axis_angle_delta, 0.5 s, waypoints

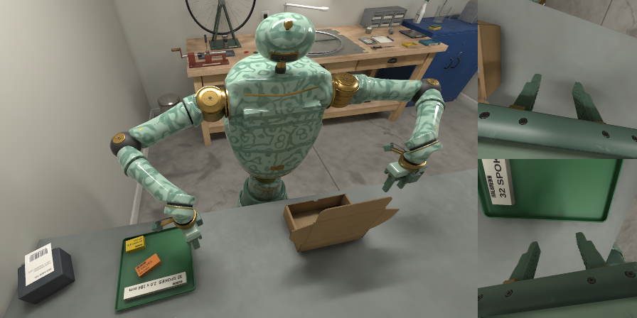R 381 -365 84, -1 0 -100, -94 -35 1, 58. L 341 386 142, 1 4 -100, -6 100 4, 51. Base. Camera 751 -244 824, -69 9 -72, 16 99 -3

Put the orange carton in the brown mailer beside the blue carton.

right position: 4.1 -16.7 -2.9; rotation: -0.04 0.00 1.00 10.8
left position: 0.0 0.0 0.0
base: 0.0 0.0 0.0
